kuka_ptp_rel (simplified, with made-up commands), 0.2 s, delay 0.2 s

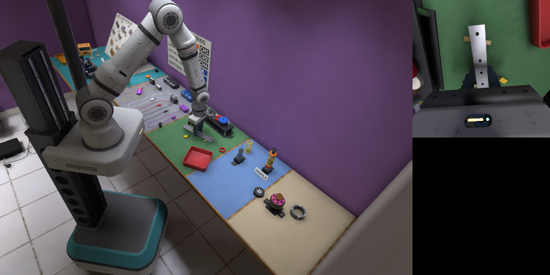R joints -35 40 123 1 17 -117, 414 249 18, 0 0 -100, -48 -88 0, 27. Torso joints 532. Base. Camera 527 -692 853, -5 74 -67, 99 13 7

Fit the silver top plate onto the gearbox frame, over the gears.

PTP_REL {A1 -0.28, A2 -4.02, A3 0.23, A4 -1.34, A5 3.91, A6 4.78}
GRIP(21.1)
